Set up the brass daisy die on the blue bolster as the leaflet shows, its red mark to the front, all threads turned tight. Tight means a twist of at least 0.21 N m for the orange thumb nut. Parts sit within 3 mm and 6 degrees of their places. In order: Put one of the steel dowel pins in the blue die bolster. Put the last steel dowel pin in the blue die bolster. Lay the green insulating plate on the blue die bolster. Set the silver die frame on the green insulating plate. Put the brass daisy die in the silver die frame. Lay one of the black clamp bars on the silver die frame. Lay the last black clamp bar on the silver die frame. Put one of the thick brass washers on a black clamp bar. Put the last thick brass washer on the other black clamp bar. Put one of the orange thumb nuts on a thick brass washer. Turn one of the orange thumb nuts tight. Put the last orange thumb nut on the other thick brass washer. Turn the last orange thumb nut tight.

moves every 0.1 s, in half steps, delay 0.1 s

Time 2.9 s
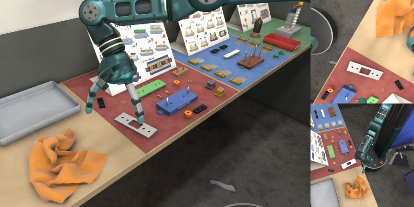C536 R479608394500600500428500570148t500416653i573542653m427542653e529532403

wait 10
B502500504
B509500514
B518500529
R496502501 B527501545
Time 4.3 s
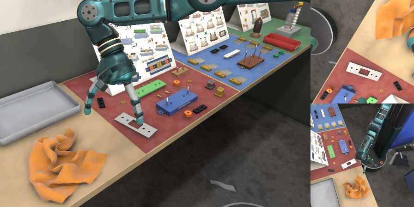C536 R478608393500600500427500569148t500416653i573542653m427542653e528532402

R494504502 B534502558
R494504499 B540502567
B544503572
R501500497 B547503577
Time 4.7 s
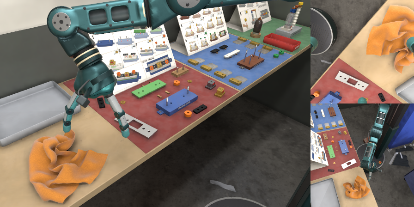C536 R468608378500600500418500557148t500416653i573542653m427542653e516532395

B548504579
B546503575
B542503568
B537502560
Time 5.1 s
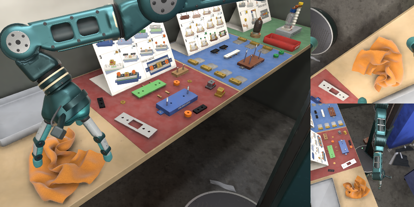C536 R458608355500600500407500537148t500416653i573542653m427542653e502532382

B530502550
B522501536
R504498502 B513501521
hold
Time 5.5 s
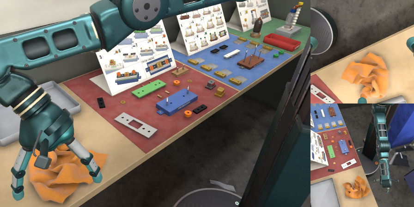C536 R454608337500600500403500523148t500416653i573542653m427542653e493532371

hold
hold
hold
hold
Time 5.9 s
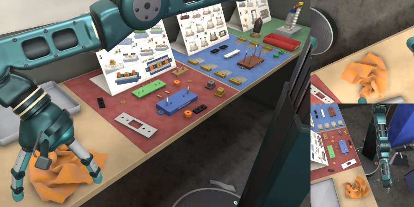C536 R454608337500600500403500522148t500416653i573542653m427542653e492532371

R496502501
R498500501
hold
hold
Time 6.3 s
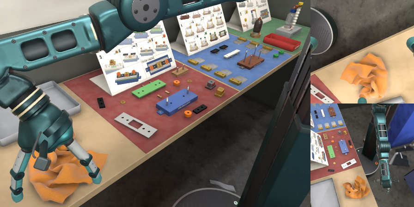C536 R453608337500600500403500522148t500416653i573542653m427542653e492532371

hold
R486514519499510503500t500502500i499499500m501499500
R472526533498518504500t500507500i494497500m506497500
R474522534498516504500t500512500i490494500m510494500
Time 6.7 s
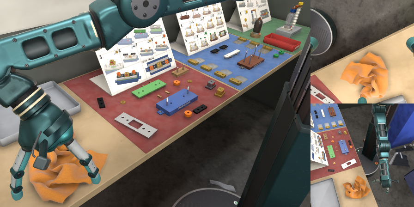C536 R452610340499600500404499526148t500417653i572541653m428541653e492531372

R488510515t500511500i490494500m510494500
Rt500508500i491495500m509495500
Rt500505500i491495500m509495500
Rt500504500i491495500m509495500
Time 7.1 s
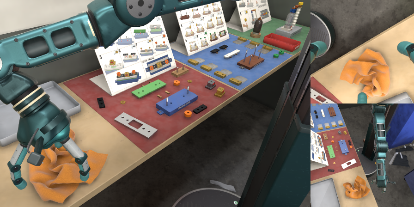C536 R450612343498600499405498531120t500431653i559534653m441534653e490532375

R500500500t500506500i491495500m509495500
Rt500507500i491495500m509495500
Rt500508500i490494500m510494500
Rt500508500i490494500m510494500
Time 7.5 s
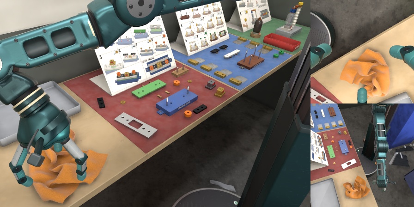C536 R450612342498600499405498531098t500439653i548528653m452528653e490531375

Rt500508499i490494496m510494496
R500500500t500508500i490494491m510494491
R497502502500502500500t500508500i490494487m510494487
R492506510500504500500t500511496i490494488m510494488
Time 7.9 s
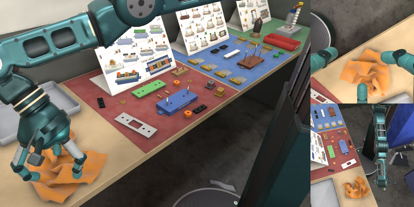C536 R450612342498600499405498531070t500449653i534520646m466520646e490531375

R485510517499508503500t500512491i490494492m510494492
R479514526499512503500t500511489i491495497m509495497
R473518535499516503500t500512488i491495499m509495499
R468522543501520504500t500510493i495497500m505497500
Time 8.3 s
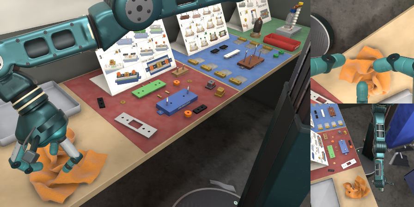C536 R447614345496600499407497536044t500462644i523513637m477513637e490534377

R464524550499524506500t500508496i495497500m505497500e495538537
R463526560499526506500t500506499e500550543
R464530569499530506500t500505500
R467530577500532507500t500504500
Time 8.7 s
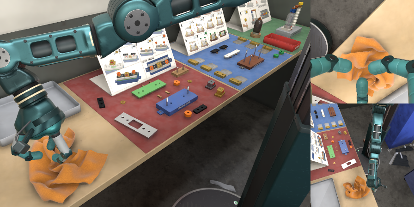C536 R439619357493600500415494553025t500475637i516509637m484509637e489544385

R470532585500534507500t500502499i499500499m501500499
R477532592500538507500t500503499i497498498m503498498
R483530598498540508500t500502500i501500500m499500500
R495530604497540507500t500501500i499500500m501500500
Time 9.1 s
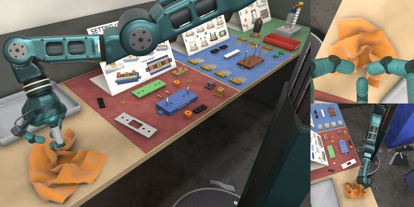C536 R433625375488599502432491572020t500479636i514508636m486508636e492557396

R503528609497542507500t500503499i497498499m503498499
R513524609497542507500t500501500i500500501m500500501
R525522606498544508500t500502501i502501501m498501501
R535518604497544507500
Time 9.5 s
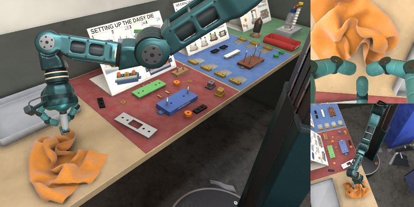C536 R434631397484599503456490589017t500481636i514508636m486508636e500572409

R548514600497544507500
R554510596497542507500
R563506588497542507500
R568502577496540508500
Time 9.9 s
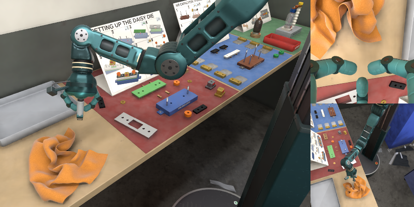C536 R444634418481598506486491599020t500482637i516509637m484509637e515586419

R574498568494538506500
R576494560496538505500
R575490551496536505500
R575488541496534505500
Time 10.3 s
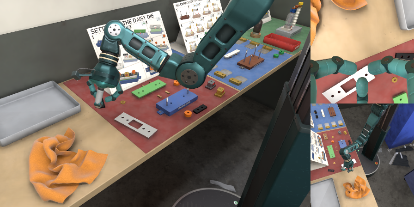C536 R457633430479597508511494599020t500482637i516509637m484509637e531595423

R573486533496530505500
R570486526498528504500
R564484520498524504500
R557484513498522504500
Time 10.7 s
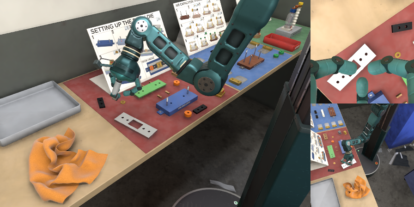C536 R474630438476597510535498594020t500482637i516509637m484509637e545601422

R549486508498520504500
R542488506497516502500
R534488504498512501500
R526490502498510501500
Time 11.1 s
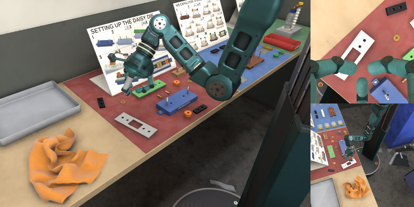C536 R483627440475596511546501589020t500482637i516509637m484509637e555603418

R517494501500508500500
R510498501500504500500
R503500501
hold
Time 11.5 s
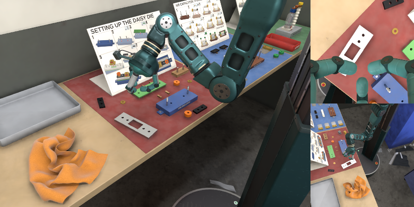C536 R487626440475596512551502586020t500482637i516509637m484509637e558604417

hold
hold
R507504514497510499500
R516508535493522500500
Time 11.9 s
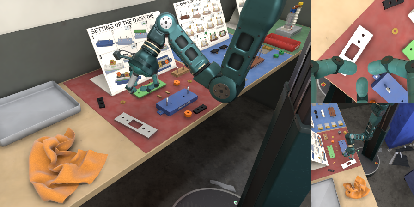C536 R487626440475596512551502586020t500482637i516509637m484509637e558604417

R528514561488538501500
R536518579486552500500
R543522594483560499500
R545522600484562498500
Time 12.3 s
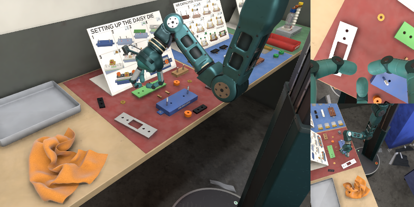C536 R492628451478597510570508571020t500482637i516509637m484509637e560604418

R546522602487564499500
R546522602487564499500
R545524600486564497500
R546524602488562496500
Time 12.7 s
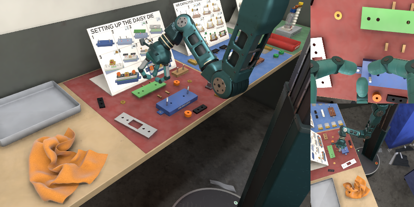C536 R503633474483598507595514527020t500482637i516509637m484509637e561603421

R546522602489560495500
R546522602492558496500
R544522603492558496500
R546524602494556494500
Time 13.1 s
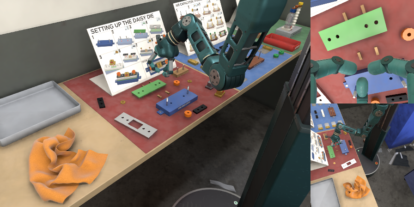C536 R512638494488599504598512484020t500482637i516509637m484509637e560602429

R544522603493554493500
R545522600493552493500
R544522603496552493500
R545524600497550492500
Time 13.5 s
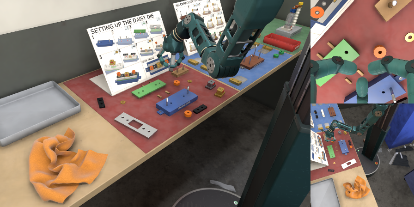C536 R521643513493600502588507452020t500482637i516509637m484509637e558598441

R541526595497546492500
R537528588498540494500
R527530566501530494500
R518526541501518494500
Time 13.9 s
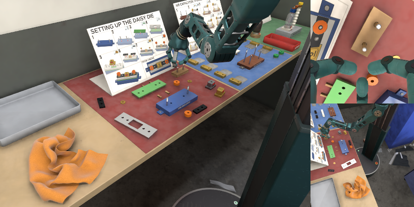C536 R530649534498600499565501424020t500482637i516509637m484509637e557591455

R507516517501508497500
hold
hold
hold
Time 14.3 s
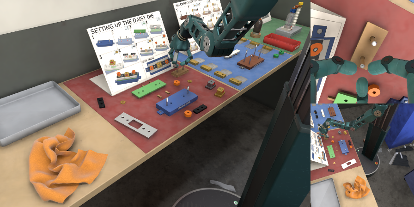C536 R532652537499600499561500421020t500482637i516509637m484509637e557588459

hold
hold
R498510501502500499500
R499520503
R500528500
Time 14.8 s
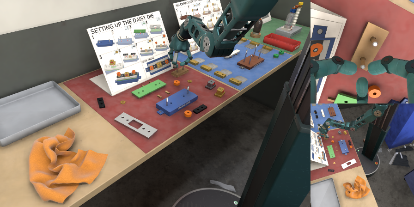C536 R532652537500600500561500421020t500482637i516509637m484509637e557588459

R501528502
R500524500
R500516500
hold
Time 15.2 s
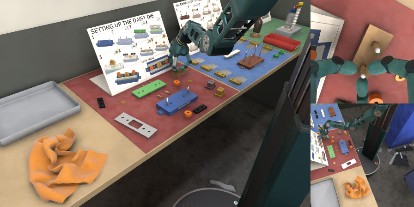C536 R532658538500600500561500421020t500482637i516509637m484509637e557588460

R500504500
hold
Rt500505500i495497500m505497500
hold
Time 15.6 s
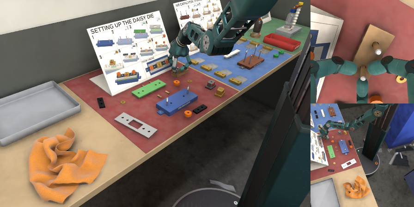C536 R532659538500600500561500421020t500482637i516509637m484509637e556588460

Rt500505500i495497500m505497500
Rt500505500i495497500m505497500
Rt500505500i495497500m505497500
Rt500505500i495497500m505497500
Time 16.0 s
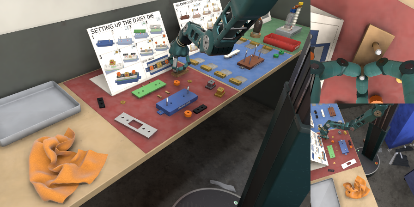C536 R532659538500600500561500421007t500488637i510506637m490506637e556588460

Rt500501498i497498497m503498497
Rt500502496i495497494m505497494
Rt500504495i493496492m507496492
Ri493496494m507496494
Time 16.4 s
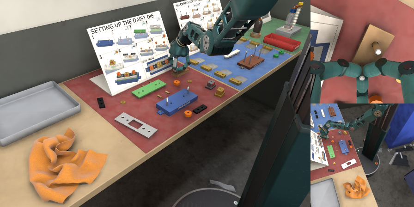C536 R532659538500600500561500421004t500490636i509505636m491505636e556588460

R500498500i494496496m506496496
Rt500504498
hold
hold
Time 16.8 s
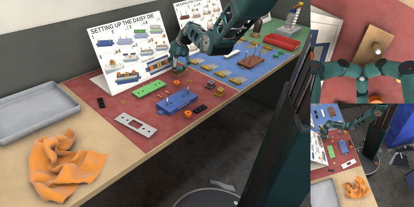C536 R532659538500600500561500421003t500490636i509505636m491505636e557588460

R500482500
R498464494
R494458466500496500500
R488464428500490500500
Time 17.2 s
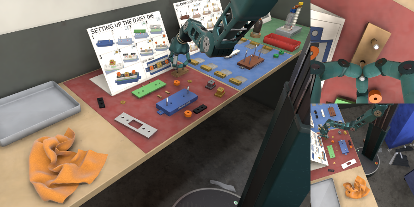C536 R532654537500600500561500421003t500490636i509505636m491505636e557588459

R484478400500484500500
R482488390500482500500
R481496385499480498500
R482500387499480498500
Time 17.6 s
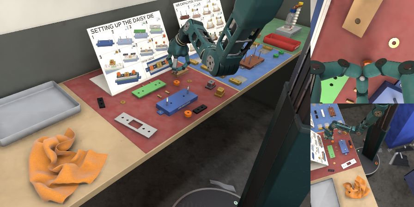C536 R529650517500600501569501428003t500490636i509505636m491505636e559598443

R481502385497478499500
R480502386497476499500
R480502386498474501500
R482502387498472501500
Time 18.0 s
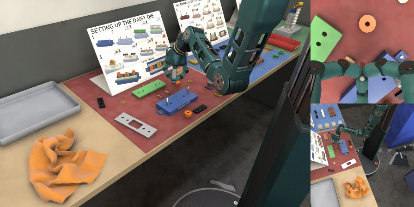C536 R525650497501600501579500438003t500490636i509505636m491505636e562603424

R483506391497470499500
R482510401497472499500
R486518425498478501500
R492520452498484501500
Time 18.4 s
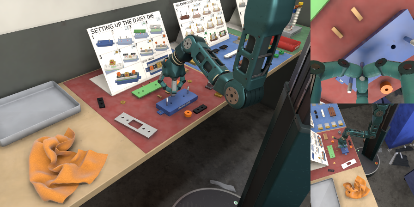C536 R521651472500600501590500457003t500490636i509505636m491505636e568604409

R497514478
hold
hold
hold
hold
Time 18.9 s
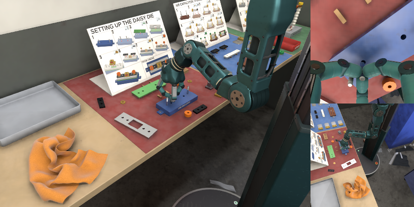C536 R521654468500600500592500462003t500490636i509505636m491505636e571604405

hold
R501502502
R501506502
R500510500
R500512500
R500512500
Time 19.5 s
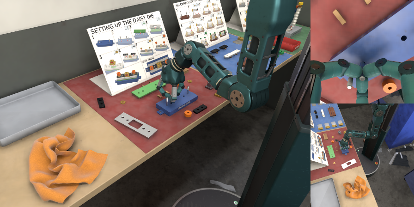C536 R521655468500600500592500462003t500490636i509505636m491505636e571604405

R500514500
R498500501
hold
hold
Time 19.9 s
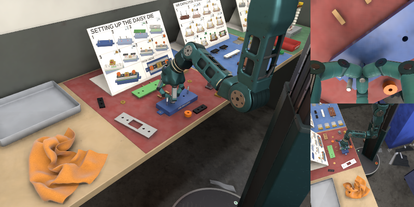C536 R521655468500600500592500462003t500490635i509505636m491505636e571604405

R500500500
hold
hold
R503496498
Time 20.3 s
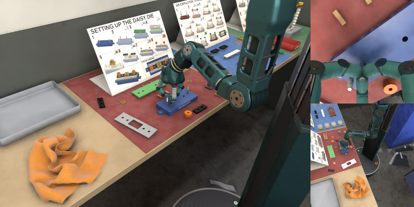C536 R521655468500600500592500462003t500490636i509505636m491505636e571604405

R505492497
R505492497
hold
hold
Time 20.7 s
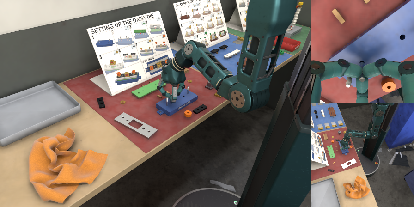C536 R521654468500600500592500462003t500490636i509505636m491505636e571604405

hold
hold
R498500501498498501500
R497502499
R498506501
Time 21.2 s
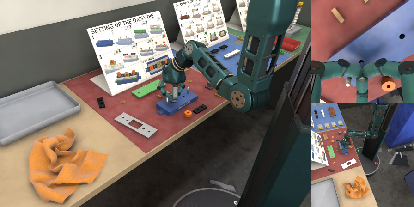C536 R521654468500600500593500462003t500490636i509505636m491505636e571604405

R500510500
R500510500
R500510500
R500512500
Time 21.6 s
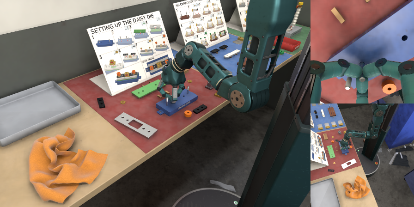C536 R521656468500600499593500462003t500490636i509505636m491505636e571604405

R500512500
R499512498
R499512498
hold
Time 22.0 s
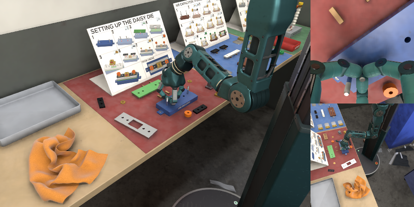C536 R521658468500600500593500462003t500490636i509505636m491505636e571604405

hold
hold
R500502500t500502499i497498498m503498498
Rt500501500i499500500m501500500
Rt500499500i501500500m499500500
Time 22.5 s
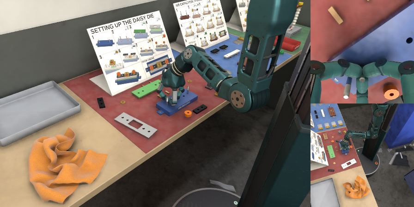C536 R521659468500600500593500462003t500490636i509505636m491505636e571604405

Rt500498500i501501500m499501500
Rt500497500i502501500m498501500
Rt500497500i503501500m497501500
Rt500495500i505503500m495503500
hold
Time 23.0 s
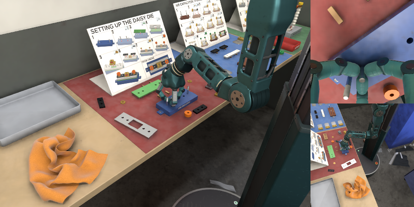C536 R521659468500600499593500462010t500486636i512507636m488507636e571604405

Rt500497500
hold
R500490500
R501474502
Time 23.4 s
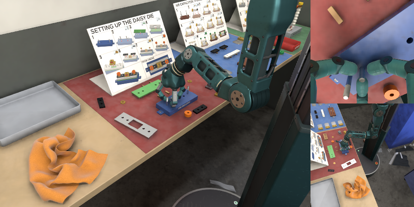C536 R521659468500600499593500462018t500483636i515509636m485509636e571604404

R504464521500504500500t500499500i501500500
R511460553500510500500m499500500
R518466582500514500500
R525478599499516498500
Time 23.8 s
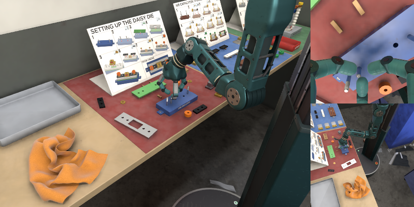C536 R522653472499600500591501460019t500482636i516509636m485509637e569604408

R526488608499516498500
R526494608502514499500
R526494608502510499500
R526496605502508499500
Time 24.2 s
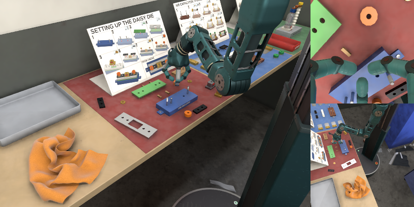C536 R528650496500600499586500449020t500482636i516509636m484509637e563603423

R526494608502508499500
R526496608
R526496608500504500500
R525498606500504500500
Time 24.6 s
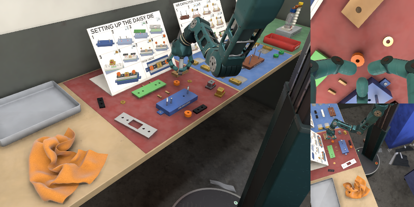C536 R533649518500600499584500445020t500482636i516509636m484509637e561598442

R525498603
R525502599
R521510582503500501500
R513516556
